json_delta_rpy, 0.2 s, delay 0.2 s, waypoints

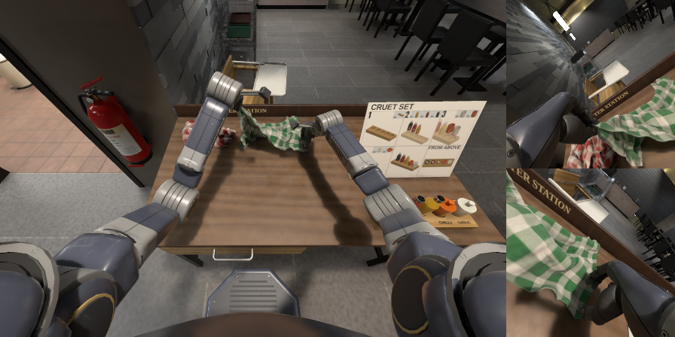R 686 -236 848, -1 0 -100, 100 -6 -1, 38, tips 15 20 125, 24 73 126, 6 74 126, -10 40 66, -21 39 59. L 684 55 1037, 29 1 -96, -96 0 -29, 0, tips 13 -39 125, 24 -47 125, 6 -51 126, -10 -43 56, -22 -42 51. Base. Head 0 54. Camera 108 -1 1451, 58 0 -82, 0 -100 0

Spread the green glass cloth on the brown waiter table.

{"right": {"position": {"x": 3.5, "y": 0.0, "z": -29.0}, "rotation": {"roll": -0.1, "pitch": -0.4, "yaw": 0.0}, "thumb": {"thumb_x": -0.1, "thumb_y": 0.1, "thumb_z": 0.0}, "index": {"index_x": -0.1, "index_y": -0.2, "index_z": 0.0}, "ring": {"ring_x": -0.1, "ring_y": 0.7, "ring_z": -0.5}, "little": {"little_x": 0.7, "little_y": 0.0, "little_z": -0.5}}, "left": {"position": {"x": -0.4, "y": 0.3, "z": 0.1}, "rotation": {"roll": -0.1, "pitch": 0.5, "yaw": 0.0}, "thumb": {"thumb_x": 7.3, "thumb_y": -39.0, "thumb_z": -20.2}, "index": {"index_x": -6.0, "index_y": 15.6, "index_z": -8.2}, "middle": {"middle_x": -1.2, "middle_y": 17.9, "middle_z": -10.8}, "ring": {"ring_x": -0.1, "ring_y": -0.3, "ring_z": -0.2}, "little": {"little_x": 0.6, "little_y": 0.9, "little_z": 0.8}}, "base": {"forward": -0.2, "left": 0.0, "turn_left": 0.0}}
